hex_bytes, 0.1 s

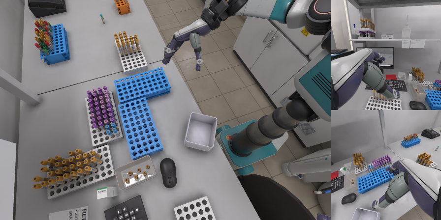R 47 407 365, -14 73 -67, -92 15 36, 93, tips 15 -10 122, 21 103 119, 4 105 123, -13 105 119, -28 101 98. L 237 311 -88, -72 63 30, 64 41 65, 93, tips 15 10 122, 21 -103 119, 4 -105 123, -13 -106 119, -28 -101 98. Camera 700, -1 90 44, 100 1 0

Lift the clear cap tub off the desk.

86B81B8DE84C7596B2000800800800800800800800800800800800800800800800800800800800800800000800800800800800800800800800800800800800800800
